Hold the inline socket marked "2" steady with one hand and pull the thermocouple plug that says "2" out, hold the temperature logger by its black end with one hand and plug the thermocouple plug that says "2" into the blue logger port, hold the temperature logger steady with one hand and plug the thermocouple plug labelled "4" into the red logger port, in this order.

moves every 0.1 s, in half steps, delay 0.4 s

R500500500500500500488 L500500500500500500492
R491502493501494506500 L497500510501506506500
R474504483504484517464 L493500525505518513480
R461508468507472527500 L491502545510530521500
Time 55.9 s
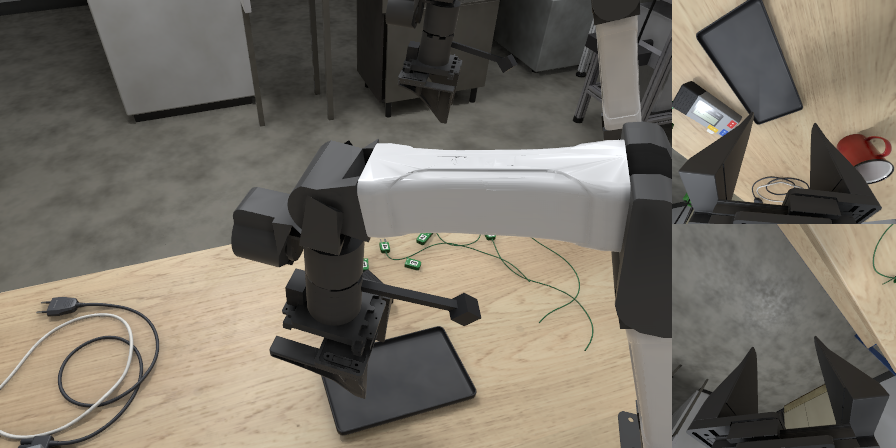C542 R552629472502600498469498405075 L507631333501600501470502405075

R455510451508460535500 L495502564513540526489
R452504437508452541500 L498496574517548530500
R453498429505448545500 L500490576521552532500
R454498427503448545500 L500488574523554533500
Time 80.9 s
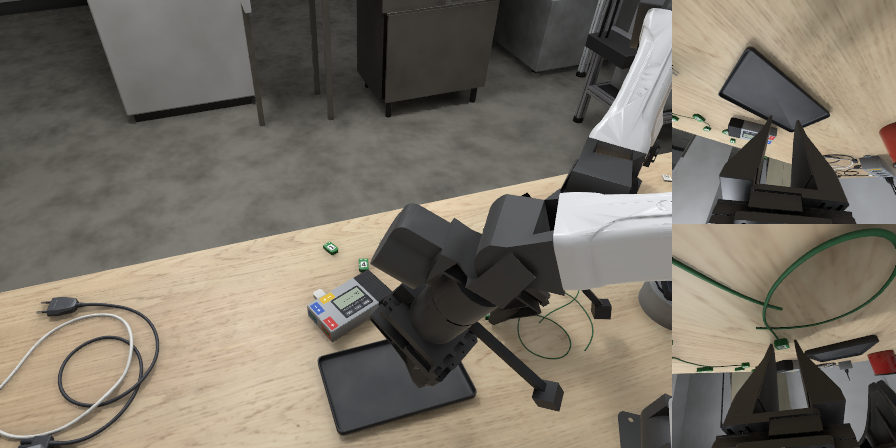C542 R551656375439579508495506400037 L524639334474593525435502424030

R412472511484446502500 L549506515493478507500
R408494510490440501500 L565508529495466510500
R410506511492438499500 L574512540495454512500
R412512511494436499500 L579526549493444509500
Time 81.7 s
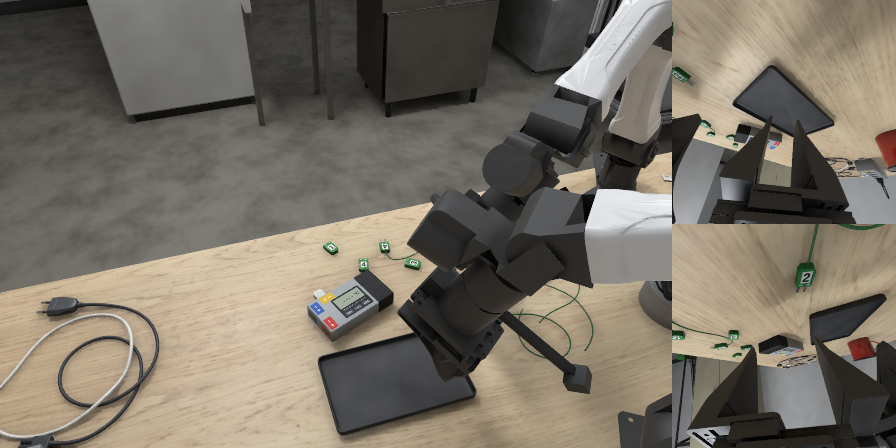C542 R536646383442580486522498402075 L535641339470593519442498419030

R416524499500452496500 L569522570498426504500
R420526493502462498500 L558520579500428504500
R431524491502470500500 L543516587504430504500
R454524493502478500500 L523516583506440505500
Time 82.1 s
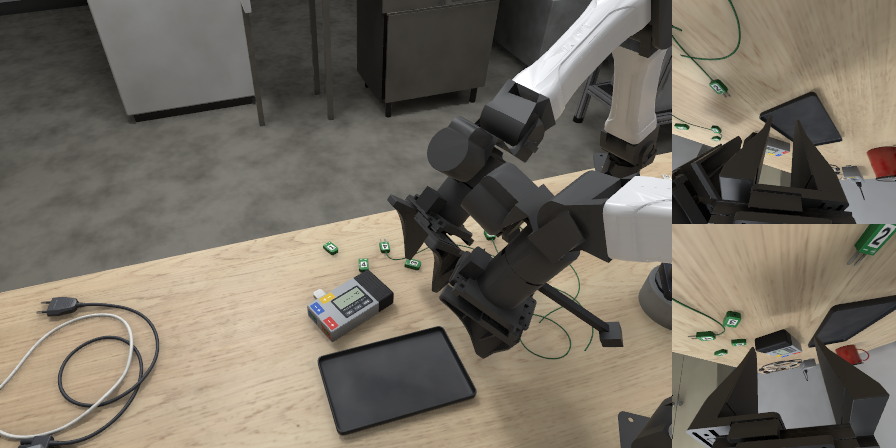C542 R523648386449581472543496410075 L547645349466593511459496409030

L506512571506450505500
R494516499 L497508548
L493502527502476504500
hold
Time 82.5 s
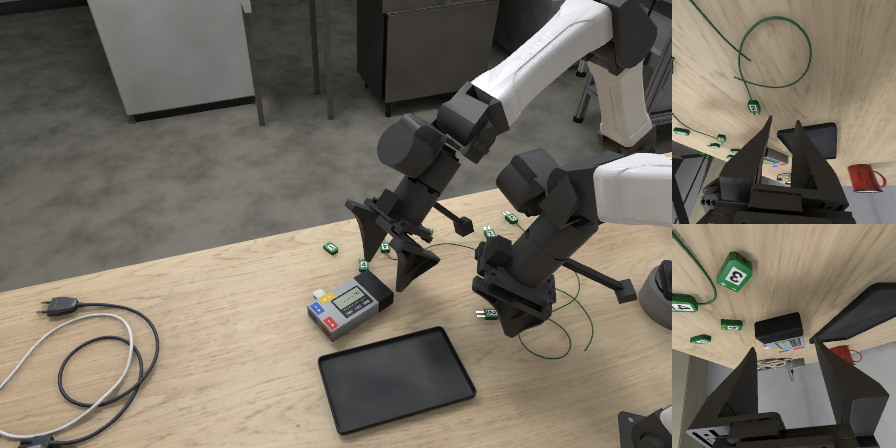C542 R510650385451580465556497417075 L557648361466594501483495402030

R498512502
hold
hold
R497534492500502500500 L477516508501500510497
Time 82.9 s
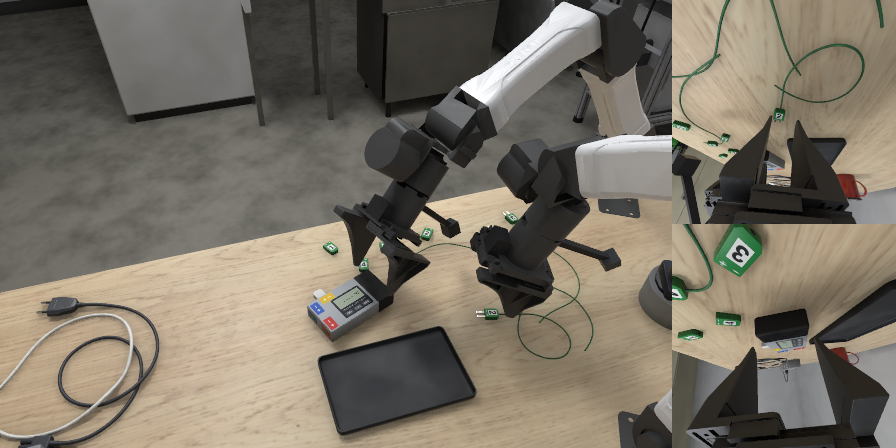C542 R509650385452580463559498419075 L558650368465594498500497400030

R496554483500506502500 L461534510502502514500
R500568484 L459544504500502514500
R505578492502506498500 L469552493495502512500
R512572497505504494500 L477542486493502507500
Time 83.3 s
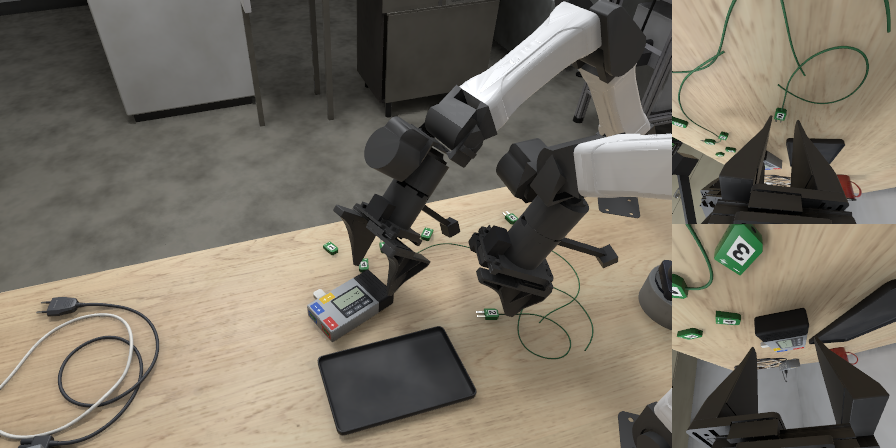C542 R509650385452580463559498420075 L558650368465594497502497400028

R510556497 L485528490
hold
hold
hold
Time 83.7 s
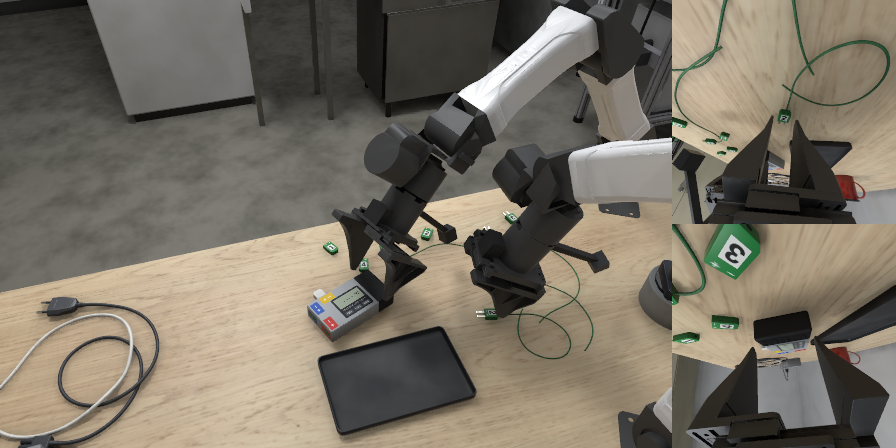C542 R508653383451579463558499419075 L555654368462592498502498400027

hold
R498498496502504500500 L491514491
R494474495500504502500 L493516489496500502500
R494466495
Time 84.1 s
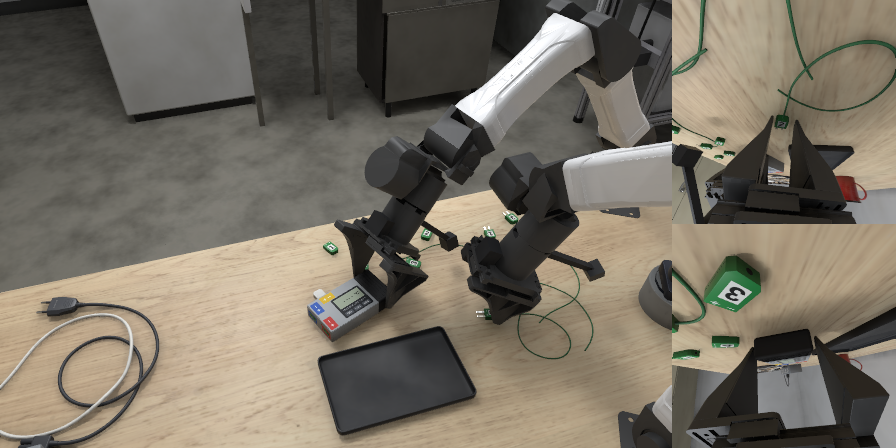C542 R509657383451580464558499419075 L554656368461592498501498400027

R495464493500502504460 L493518487494498501473
R493464493500502504460 L491516489
R495470493500502504460
R495470493500502504490
R495472493500502504490
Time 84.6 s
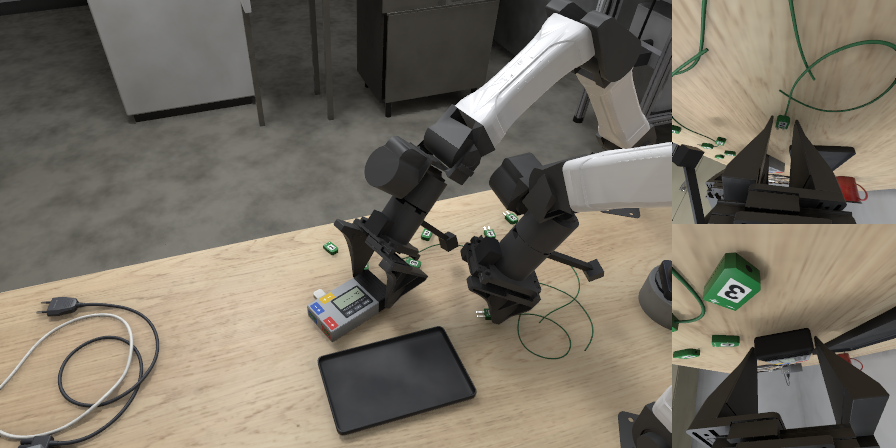C542 R508656384451580464558499418075 L554656368461592498501498400023

R495472493499502506490
hold
hold
R496490500498494498500 L494486483494500499500
R500506504497486494500 L494456477492504499500
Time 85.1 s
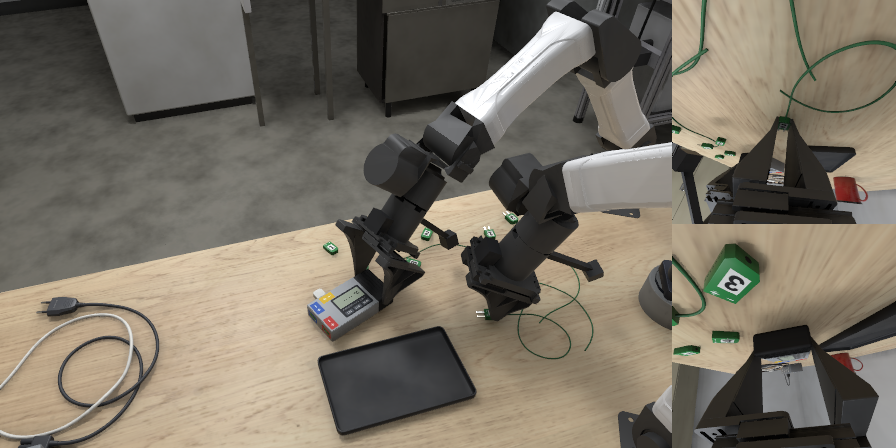C542 R508655384452580464558499418064 L554656368461592498501498400015

R499510506495480491500 L493432469495512493500
R502510504493472489500 L492406465499520490500
R499510506493468491500 L484388464505532488500
R499510506493466491500 L479384455507544489500
R502510504493464491500 L476388445505552488500
R504510502493464491500 L474392439505560490500
R506508503493464491500 L468394440507564493500
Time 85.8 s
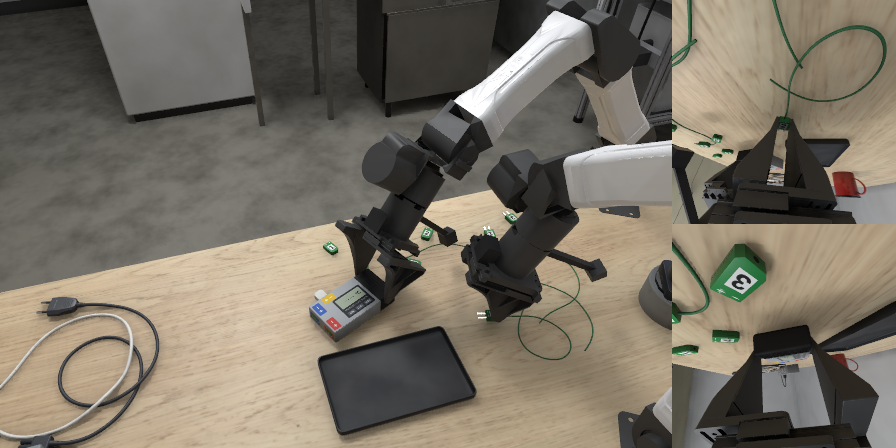C542 R508655384455581461562497422064 L552650365462593497498496400015

R506510505493462491500 L462400446508566497500
R503510506493464493500 L451416454508568497500
R501510508493464493500 L440436463506568497500
R497510510494468495500 L433452469505568494500
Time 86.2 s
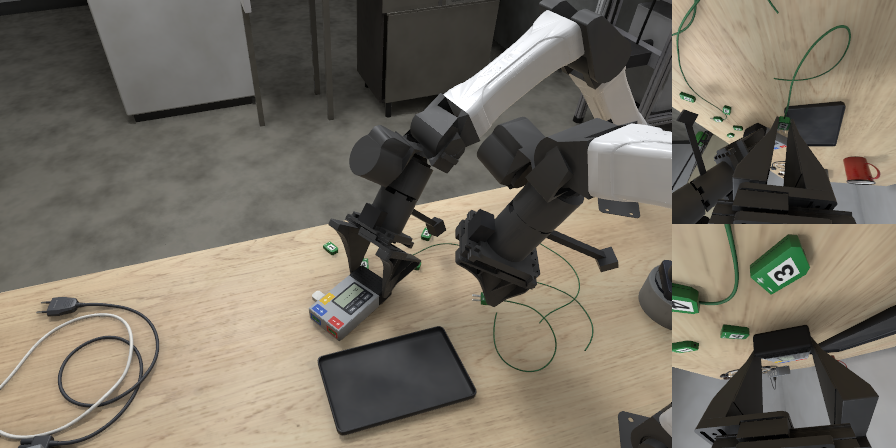C542 R507655386462580454572494430064 L547635359465593508481502402015

R495510508496472498500 L429462470505568494500
R494510503496478500500 L429472472505570494500
R498514502498484500500 L431476470505568494500
R510528505501490494500 L431474468507568495500
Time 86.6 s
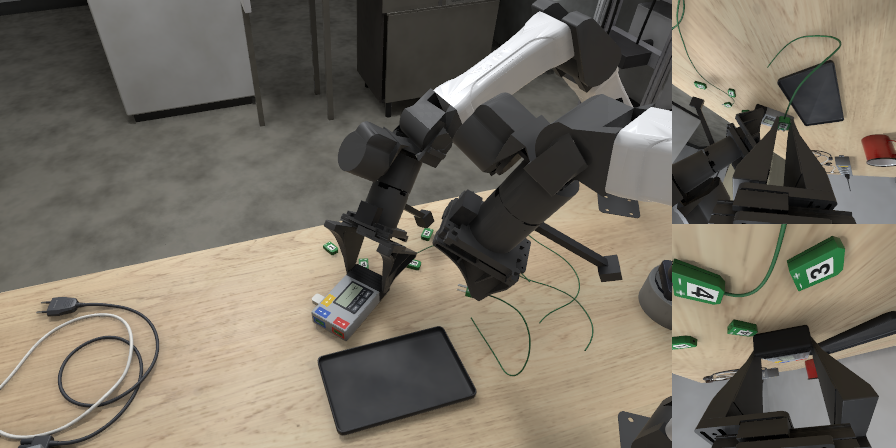C542 R506655387469580448580492441064 L538623352468593520460506409015

R523546509501494486500 L429472472506566497500
R533558512504496480500 L424472476506564501500
R540568516507496477500 L420476481504562502500
R546576519507498475500 L416484491503560508500
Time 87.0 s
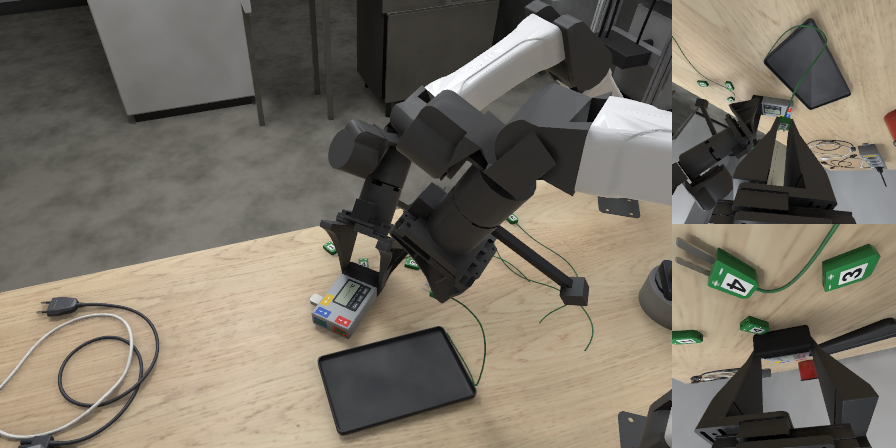C542 R505655388473580446585493447064 L526619348475593528439507421015

R550580519509498471500 L413492503501558512500
R550582519 L408500514502554518500
L405504524502550522500
L409508526504548523500
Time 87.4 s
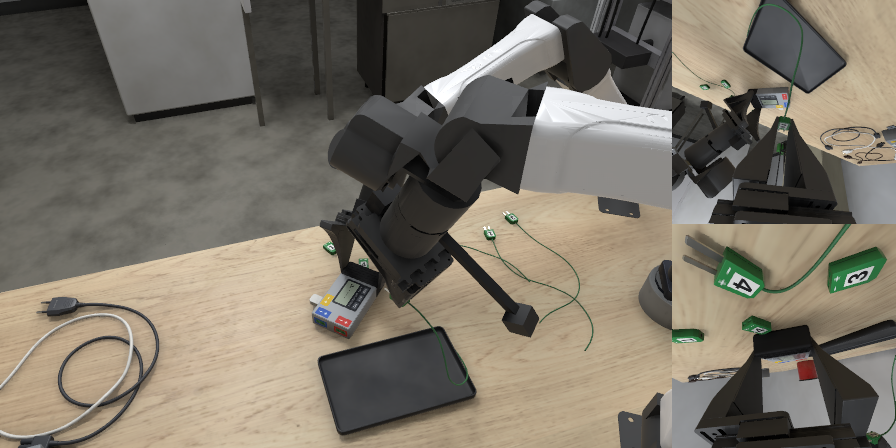C542 R505655389473580446585494448064 L513614344480592535422507438015

L411508525506546523500
L417510523506546519500
L421512520506544515500
L423512520506544515500
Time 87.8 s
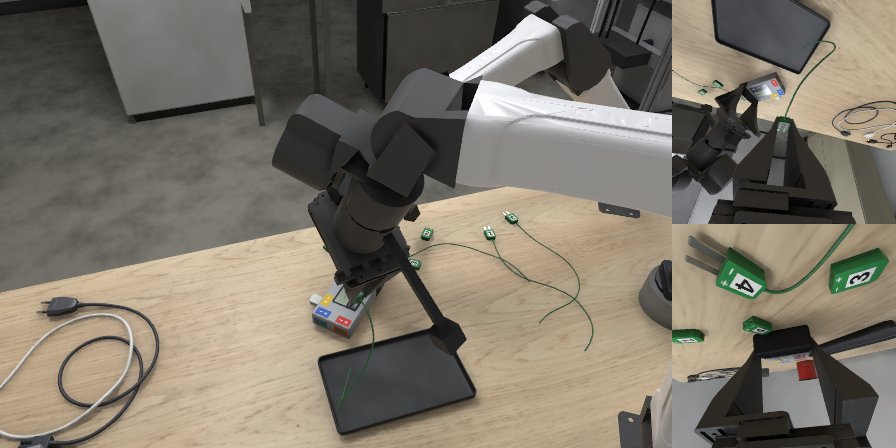C542 R505655389473580446586494449064 L501614345481590539410500456015

L427514520507544513500
L434518519507544511500
L436522519507544509500
L442536518505546509500
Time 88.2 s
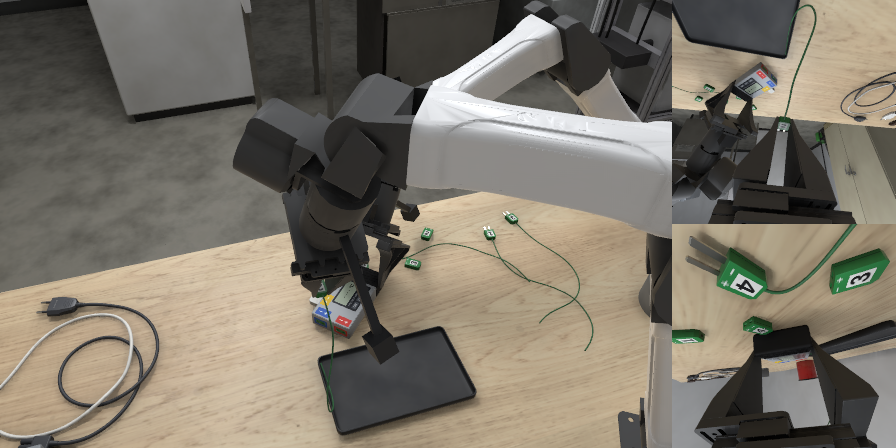C542 R505655389473580446586493449064 L490615348482588543404493473015

L450552517504548504500
L466576512498552502500
L481592510494554497500
L501594506493550493500
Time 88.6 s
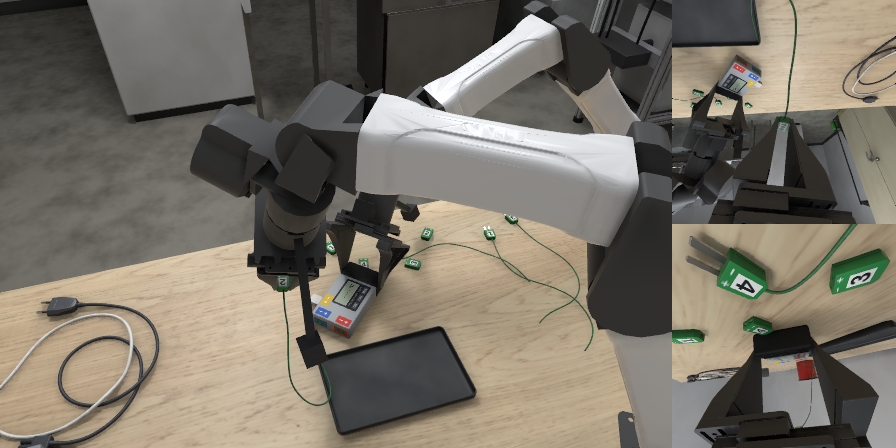C542 R505655389474580446586493449064 L479616351483586548401486490015

L517586506493546489500
L529574507495542489500
L541568508495540487500
L555564498489540487500
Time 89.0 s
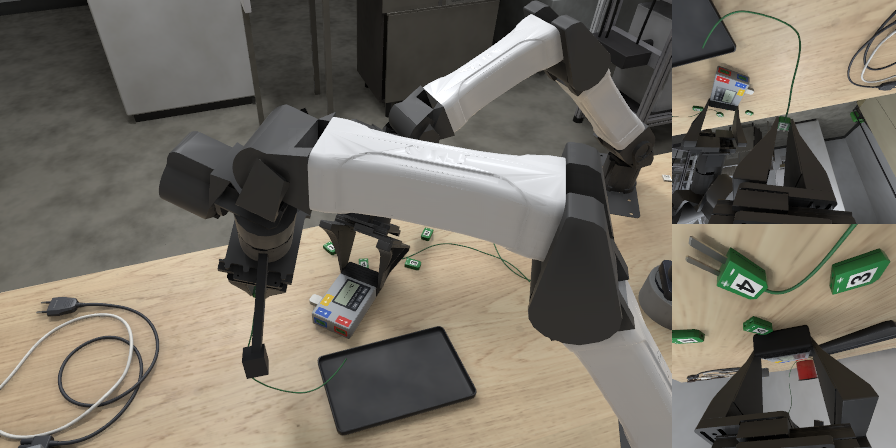C542 R505655389474580446586493449064 L473625353492587549402484511015

L562558487487542487500
L562550487487540489500
L556538486489534491500
L541520490
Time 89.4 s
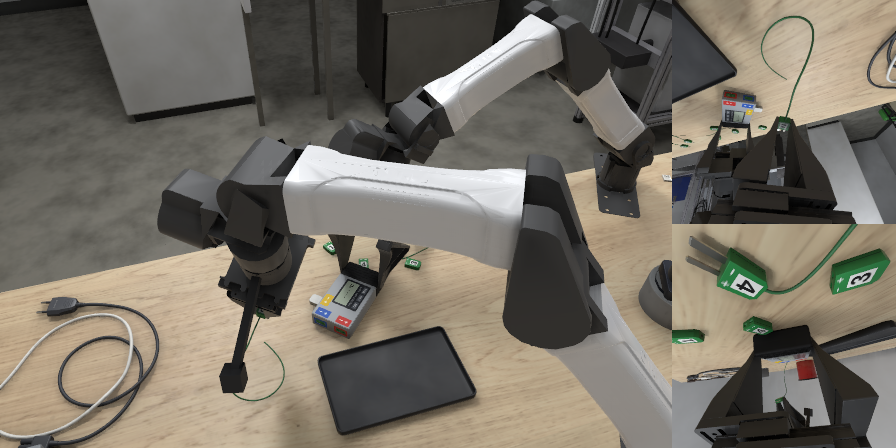C542 R505655389474580445586493449064 L475633353501588547405486528015

L527504493494518499500
L514490498
hold
hold
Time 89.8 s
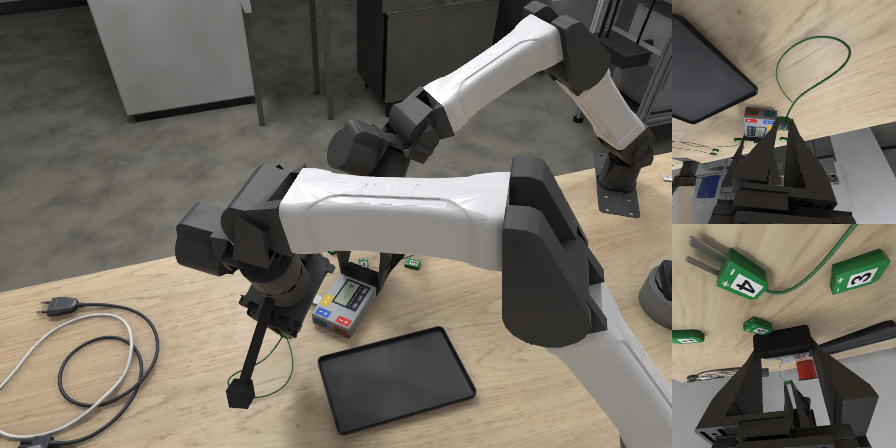C542 R505655389474580445586493449064 L483642351515590542410495542015

hold
hold
hold
hold
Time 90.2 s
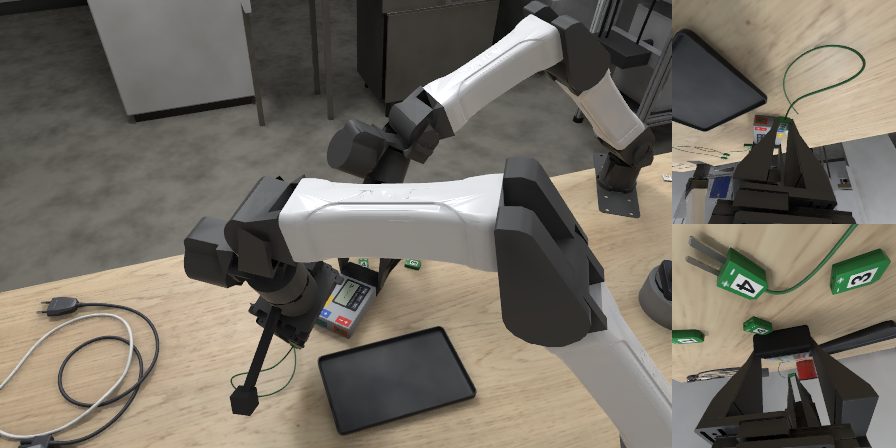C542 R505655389474579445586493449064 L484644351517590540411496546015

hold
L513506511492500495500
L518530522487498487500
L518548534486498482500
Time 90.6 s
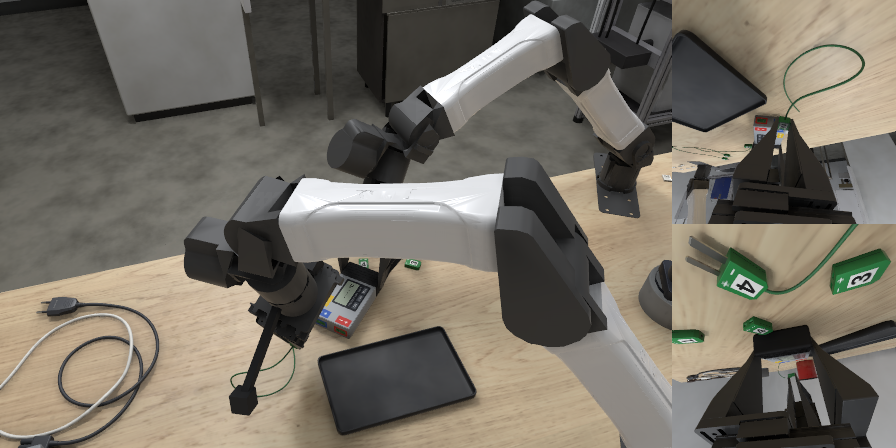C542 R505655389474579445586493449064 L484644351517590540412496547015

L516560542486498480500
L510554539489498487500
L509534531494496495500
L511510527500496498500
L511500527504496500500
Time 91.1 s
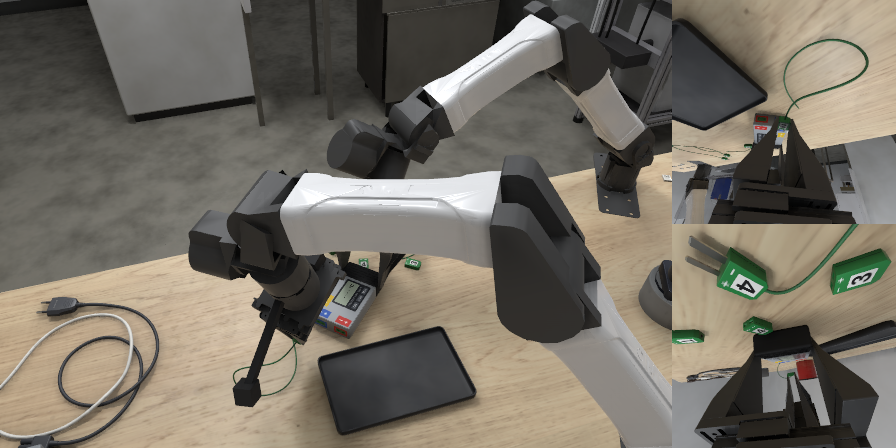C542 R505655389474579445586493449064 L485645354520591538412499547015

L512500523
hold
L506492519
hold
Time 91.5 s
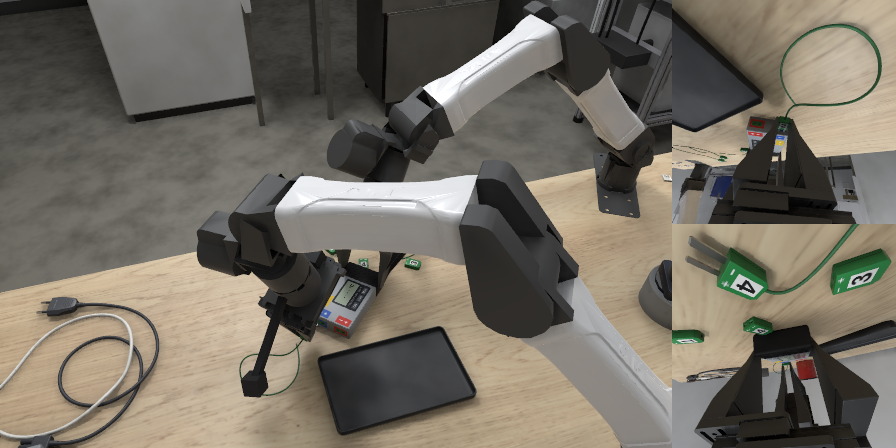C542 R505655389474579445586493449064 L487651358523590536412504547015

hold
hold
R550578521 L501498512506502499500
R550576521 L503506510508504497500
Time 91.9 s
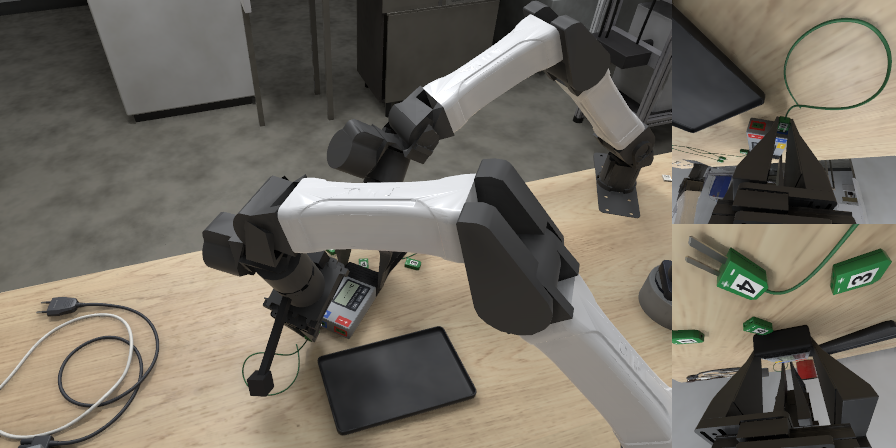C542 R505655389474579445586493449064 L488652360524590535411506546015

L502508514512506497500
L504508517515506496500
L504508519512508497500
L504510515510508497500
L507512513507500495500
L509512511505492490500
L507514511507498493500
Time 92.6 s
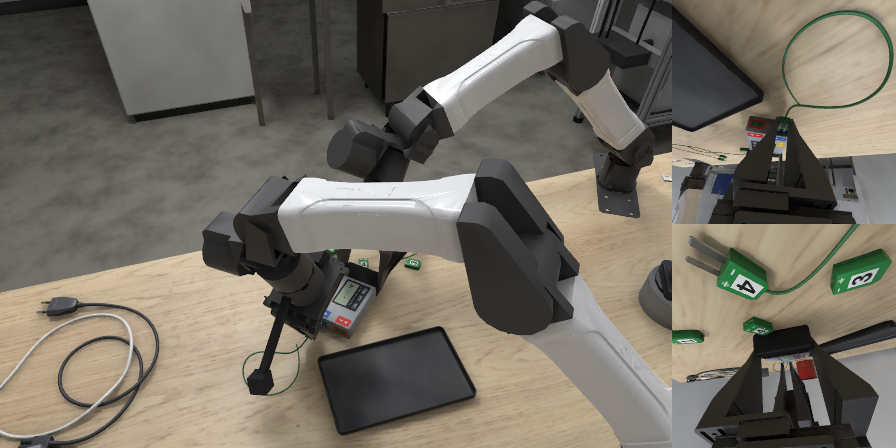C542 R505655389474579445586493449064 L488652360525589537412505547015

L505514513509504495500
L507516511507500493500
L509516511505494490500
L509518511505498492500
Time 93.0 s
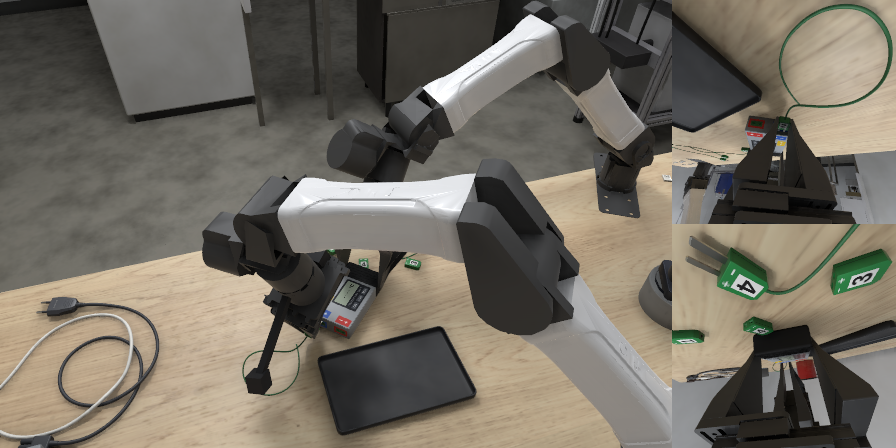C542 R505655389474579445586493449064 L488652360525589538413504548015

L507518513507504495500
L509520511505500490500
L511520509503492488500
L509522509503494488500
L509522511505498490500
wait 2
L507518511
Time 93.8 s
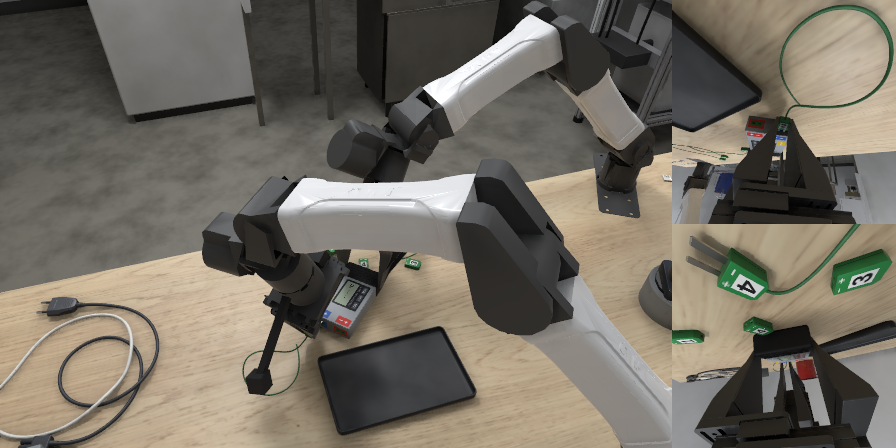C542 R505655389474579445586493449064 L488653360526589538412505547015

hold
L507518511507502493500
L507522513507506495500
L508526515507508495500
L511526513505502490500
L515528510501494488500
L513528509503498488500
L509528511505504492500
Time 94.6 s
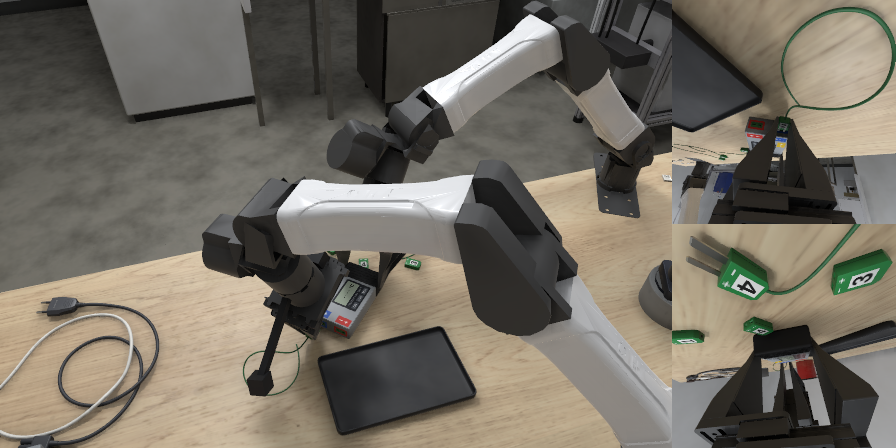C542 R505655389474579445586493449064 L488653360526589538412505548015

L511528509503500490500
L513528507501494488500
L513526507501496488500
L511526507503498490500
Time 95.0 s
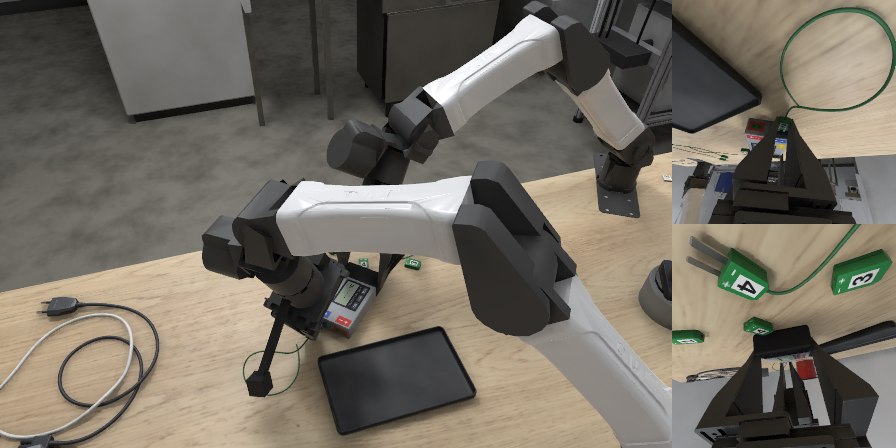C542 R505655389474579445586493449064 L488654361526589537412506548015

L511526507503500492500
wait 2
R540566502506498479500 L519518526509504491500
R530556483500494484500 L530510543515506490500
R520546466495490491500 L544500561518504484500
R512534449488488499500 L556492576520500480500
R503522432483484504500 L568482598526506481500
R497512415479480510500 L578476615532512483500
R495510413479480512500 L585472624534510482500
L589472622533506477500
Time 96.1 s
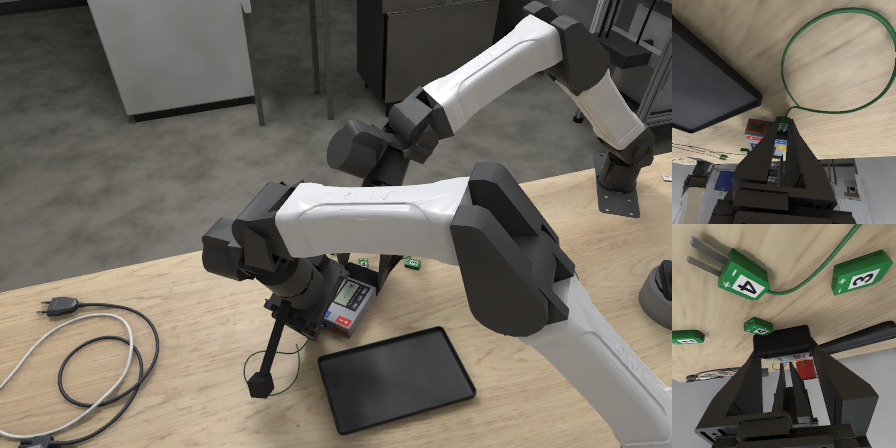C542 R505655388474579445586493450064 L489654361527588538412506548015

L591470626537510476500
L592470633539518478500
hold
L593468631539518476500
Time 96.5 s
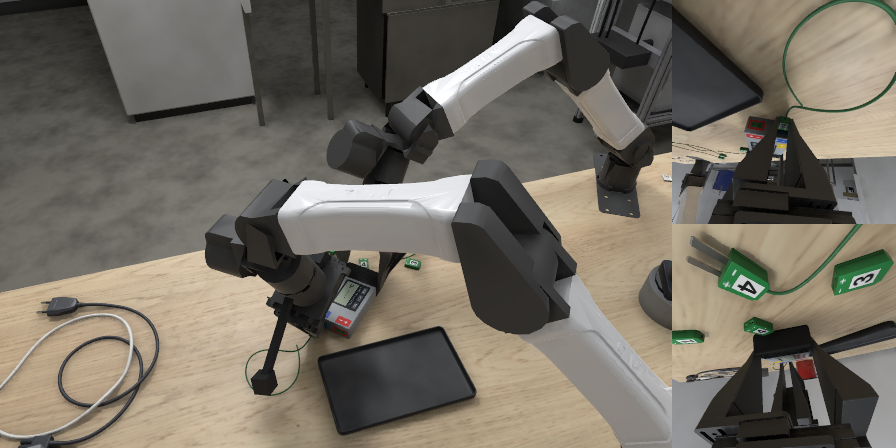C542 R505655388474579444586493450064 L490654363527588539412506547015

L591470628539516476500
hold
L589470624
hold
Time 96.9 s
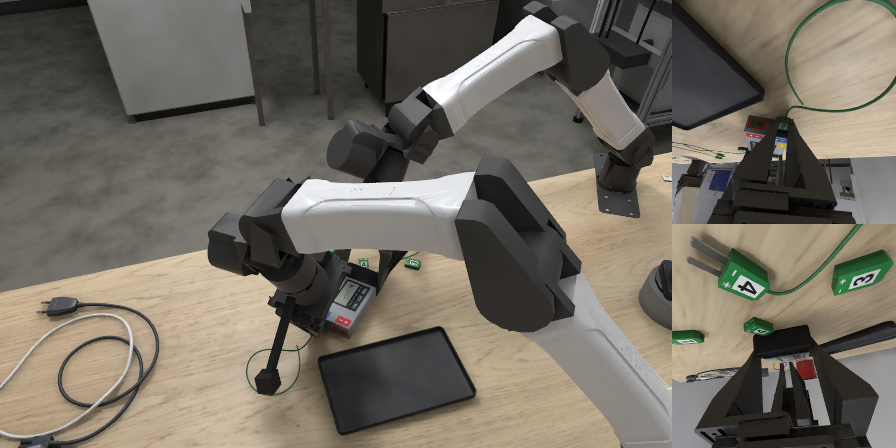C542 R505655387474579444586493450064 L491654364527588538412506547015

R497514419479480510500 L586470620
R503524436483484504500 L572474602532510479500
R509536455490488497500 L552480578526508485500
R519548474497492492500 L534486554517504492500
R529558495502496484500 L519490528506502497500
R541570514509500477500 L504494502498500502500
R551578530513502469500 L490496481491498507500
R553580534513504469500 L488496477489498507500
hold
L490496479
R556578526513502469500
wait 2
R542560517509500477511 L497494490494500503510
R531546507504500482500 L500492496498500502500
R518528500501500490500 L500486504502500502500
R505506494498498496500 L499480508
R496478500496500502500 L498472498504496500500
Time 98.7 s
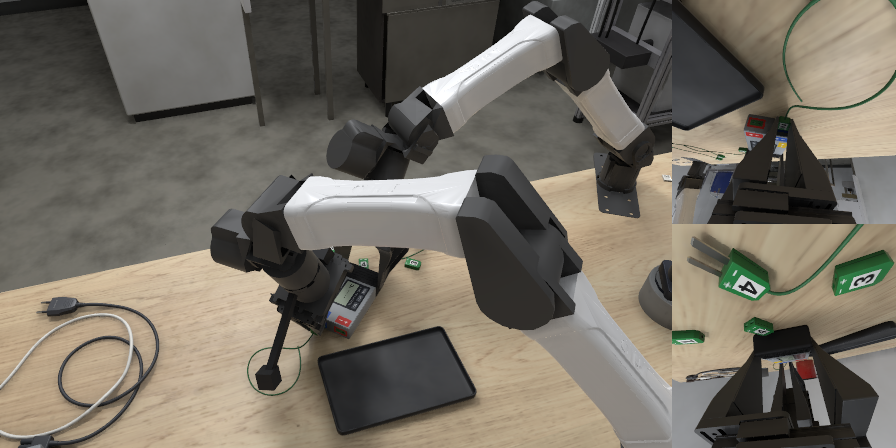C542 R506656389475580445586492449074 L489654362525590537411506546019

R491448505495500506500 L499464488502494498500
R499438512 L500448500504492502500
R510430519495498506500 L502434520505492509504
R513418530493496511500 L503428547506484515500
R518408542490496519500 L510424574506474523500
R540418561488496519500 L525428601505464525500
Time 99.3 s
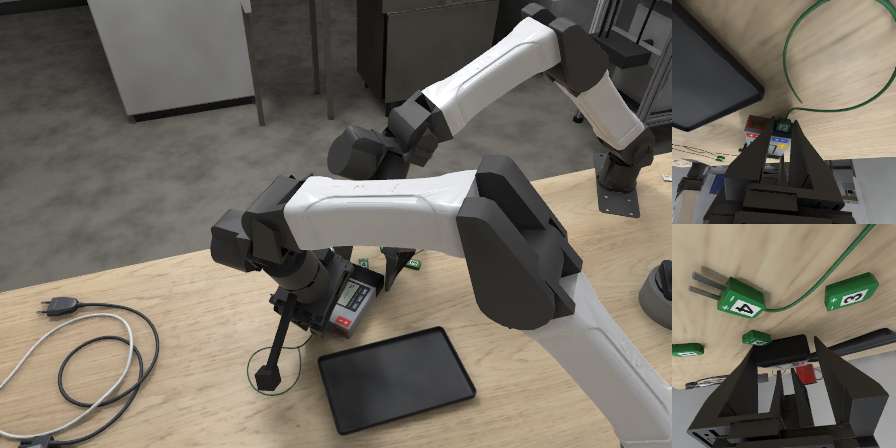C542 R507657389476580446586491449075 L490654362525590536411507546025

R559438573 L545442622504456521500
R576456579491496511500 L561462627500446514500
R584466579493496507500 L567478622499440508500
R590466578493496505500 L568488614499434506500
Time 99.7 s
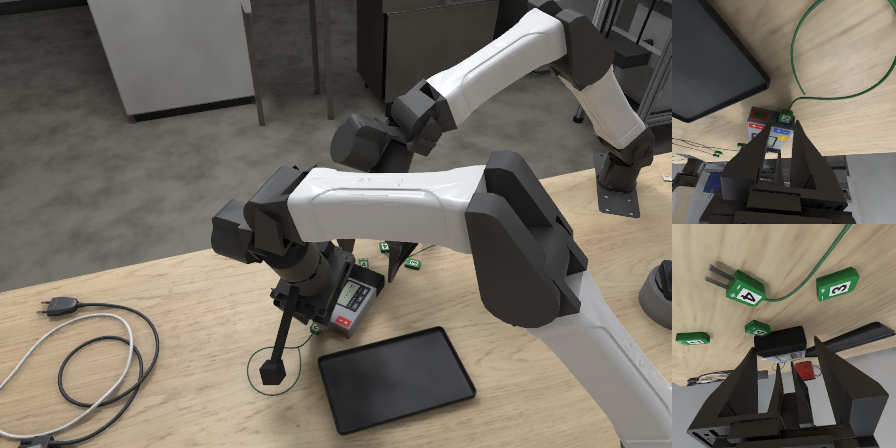C542 R509651393475579445586492449075 L491648366521590538408504540029

R592466578493494505500 L571492610500434504500
R598466577494494503500 L567508604500436502500
R605474576494494497500 L564524595498440500500
R596480563 L557534572496448496500
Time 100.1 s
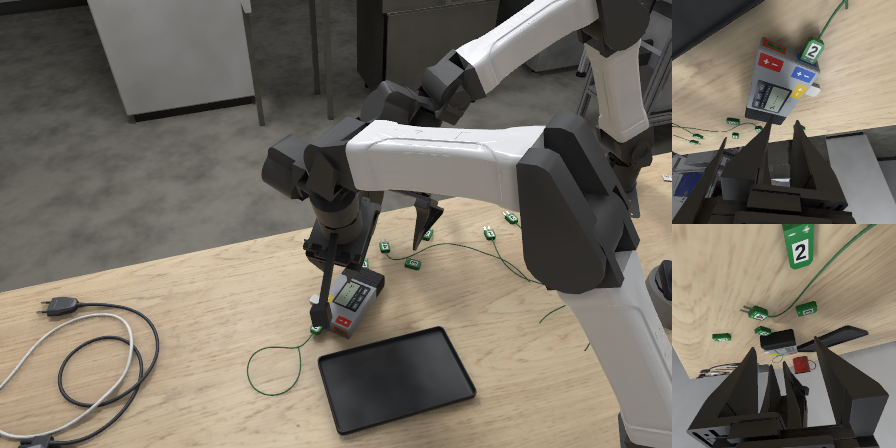C542 R522648406474579444585492448075 L502645383511591540403500525029

R579486547496494496500 L545540547495458493500
R558492526 L528538523
hold
R524494503
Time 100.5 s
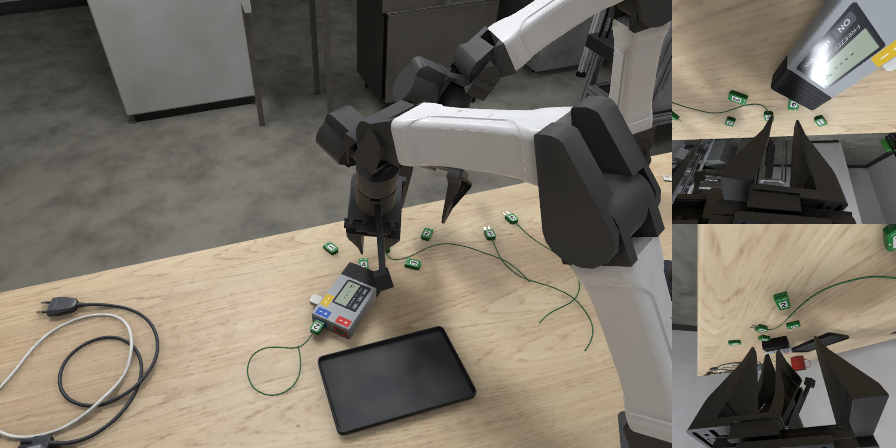C542 R535645417473578444585491448075 L514647398503592539400502502029

hold
L500528498
hold
L498530500
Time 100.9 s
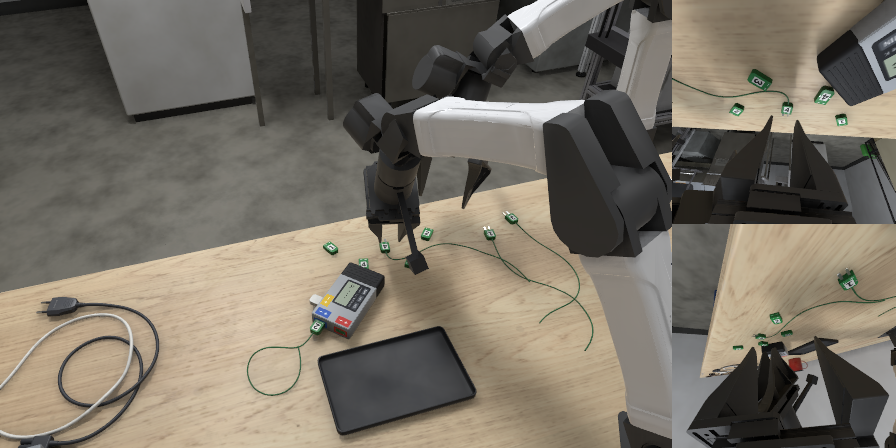C542 R542644422475579443585490449075 L519648402500592539401504490029

L490536517500494502500
L482546532504494504500
L487562529500494502500
L494572515496494498500
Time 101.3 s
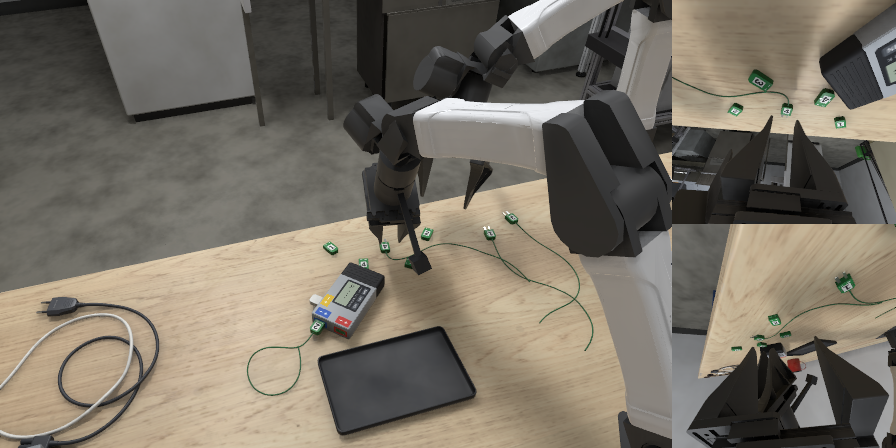C542 R542644422476579443586490449075 L519648402499592539401504488029

L501564506
hold
L506534501496498498500
hold
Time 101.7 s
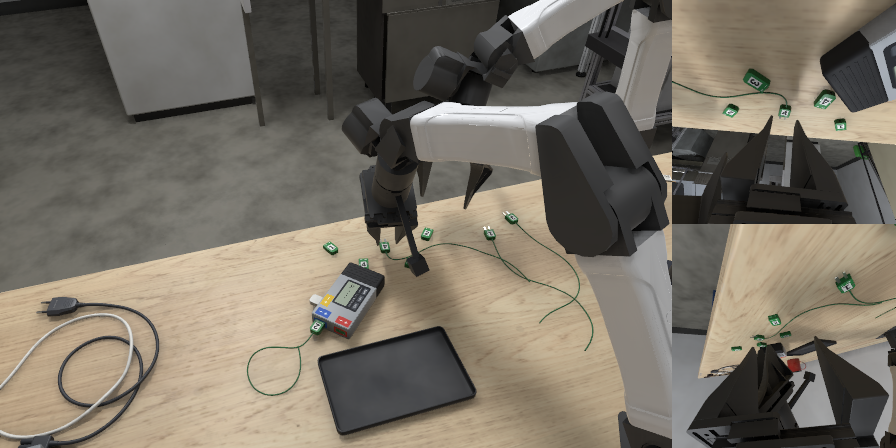C542 R542644422476579443586490449075 L518651404498592540401504487029

hold
L503516510500506500500
L504510517504510498500
L504510521504512498500
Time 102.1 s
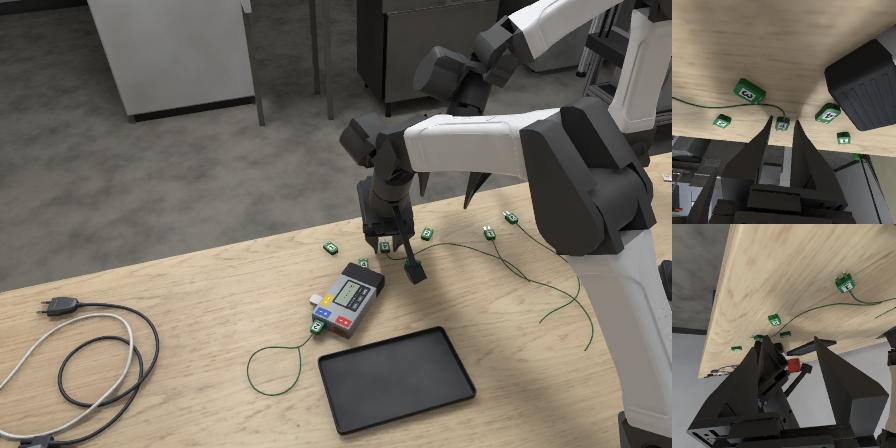C542 R542644422476579443586490449075 L517656405499592539401505485029

L504512521
hold
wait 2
L504512517502506498471
hold
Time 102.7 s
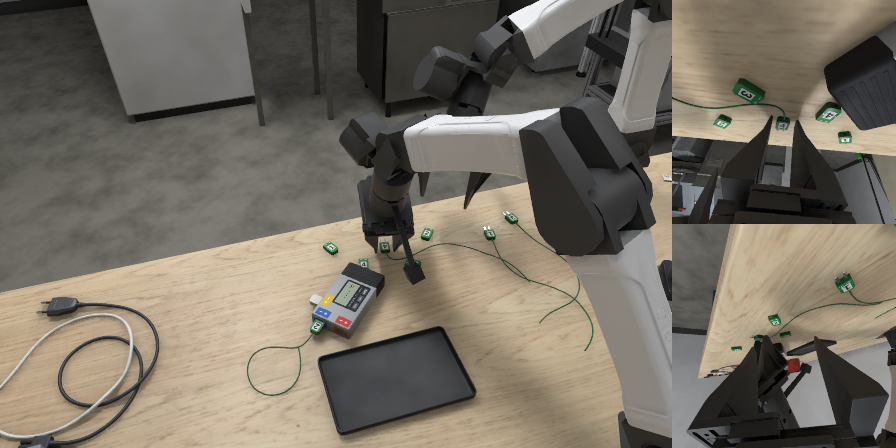C542 R542644422476579443586490449075 L517656405500592540401505488029

hold
hold
hold
hold
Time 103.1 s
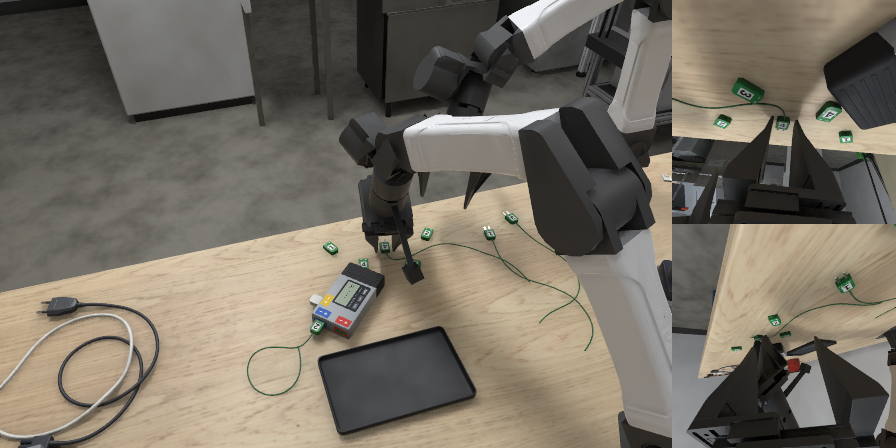C542 R542644422476579443586490449075 L517656406500591540401505488015

L512486501498504496500
R510492499 L519460488497504494500
L525432473492502495500
R506492499 L528404461490502497500
R489496493500500502500 L535374455492502499500
R470500483504502504500 L539346452
R453502469 L540330446504504502500
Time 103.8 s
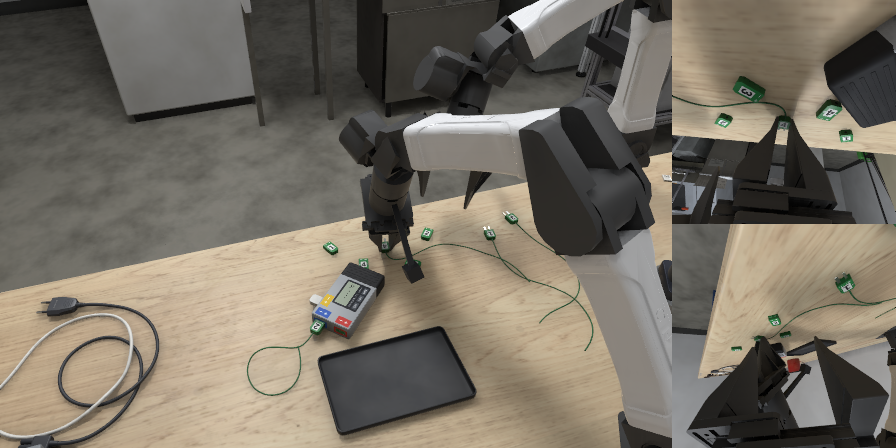C542 R543644422476579443586490449075 L518655404501592539401506488015

R434506455505502507500 L541332436506506499500
R416508435 L549350421504510496500
R408510422 L552370407501512492500
R408514416504504500500 L551384401501514494500
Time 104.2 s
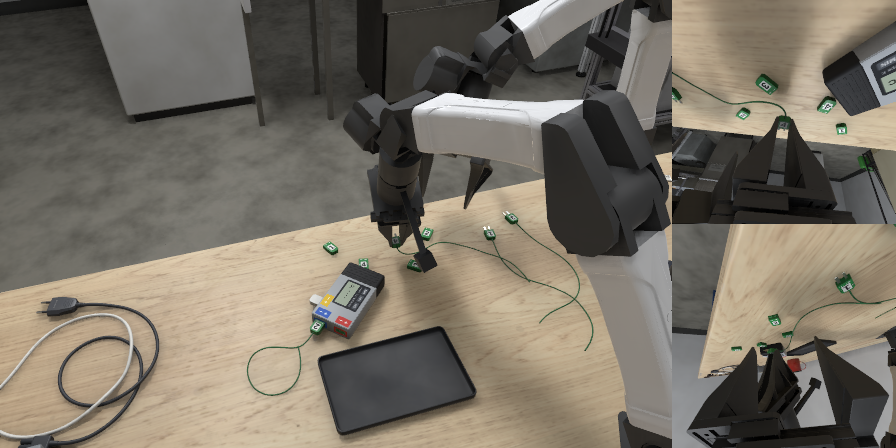C542 R542644421476579443586490450075 L522642399503593536401507488015

R411518414504504496500 L539390396504516496500
R413520412505506494500 L521402396510518503500
R415522412505506492500 L502418392515522508500
R417526415505506492500 L487442382517526512500
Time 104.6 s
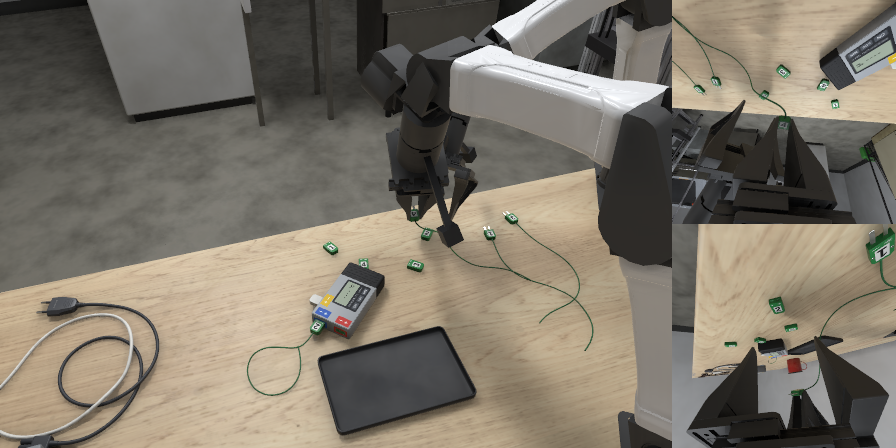C542 R531645411476579444587492451075 L527623389504593538401507492015

R420528419505504494500 L475466375517530514500
R429528432502504496500 L467486374515534514500
R441526445502504498500 L458500383512538515500
R461522466 L438520401510542515500
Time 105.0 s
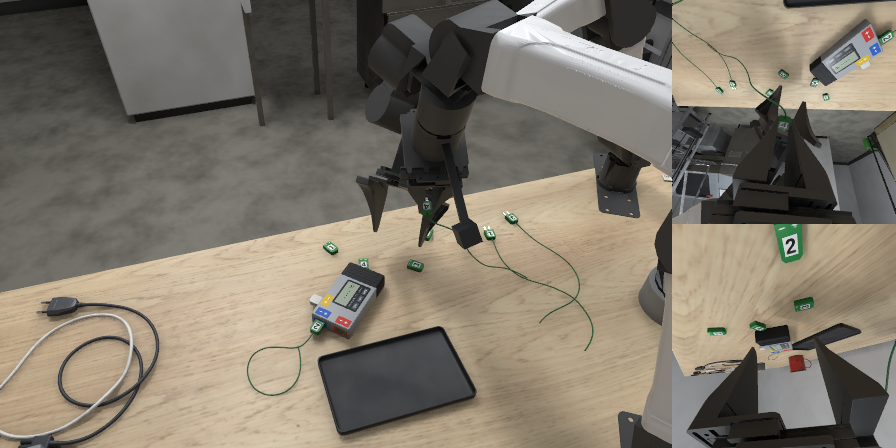C542 R517646398475579444587493451075 L526610375502590543400503497015

L420540421506544515500
L400556437504546517500
L389576450500546518500
L386586458498544516500
